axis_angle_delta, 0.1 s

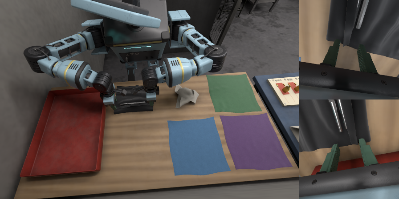R 454 -168 889, 1 0 -100, 100 -1 1, 42. L 452 43 889, 1 0 -100, -100 0 -1, 38. Base. Camera 862 28 1597, -51 1 -86, 8 100 -4

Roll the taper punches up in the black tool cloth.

right position: 0.0 0.0 -0.3
left position: 0.0 0.0 -0.3; rotation: -0.36 -0.93 0.07 0.1
base: 0.0 0.0 0.0
